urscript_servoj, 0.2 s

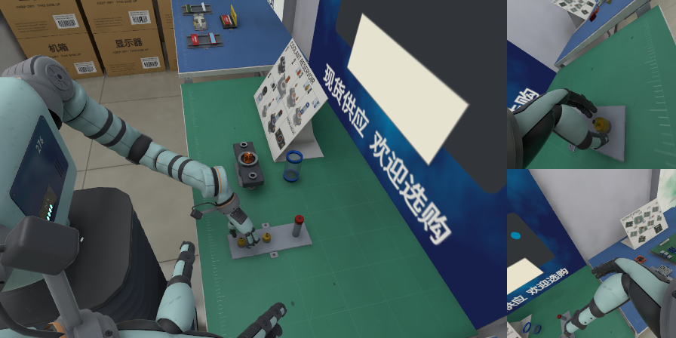R joints -3 93 54 129 -109 90 -89, 363 -304 528, 44 75 -48, 71 -63 -33, 81, tips 13 -10 103, 18 89 104, 3 90 105. L joints 27 16 -39 98 47 -79 27, 434 9 35, 0 0 -100, -71 70 1, 37, tips 13 -14 104, 20 -65 105, 6 -64 105. Torso joints 313. Base. Camera 352 -412 801, 17 65 -74, 98 -22 3
servoj([-0.0594, 1.6185, 0.9429, 2.2498, -1.8937, 1.5753, -1.5569]) # right
rq_move(0) # right
set_thumb([0.013, -0.010, 0.103]) # right
set_index([0.018, 0.089, 0.104]) # right
set_middle([0.003, 0.090, 0.105]) # right
servoj([0.4657, 0.2749, -0.6772, 1.7044, 0.8255, -1.3847, 0.4709]) # left
rq_move(137) # left
set_thumb([0.013, -0.014, 0.104]) # left
set_index([0.020, -0.065, 0.105]) # left
set_middle([0.006, -0.064, 0.105]) # left
set_torso([0.313])
set_base([0.000, 0.000, 0.0000])

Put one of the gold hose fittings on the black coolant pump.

servoj([0.4599, 0.2730, -0.6834, 1.6867, 0.8101, -1.3550, 0.4564]) # left
rq_move(136) # left
set_thumb([0.013, -0.015, 0.104]) # left
set_index([0.020, -0.064, 0.105]) # left
set_middle([0.006, -0.065, 0.105]) # left
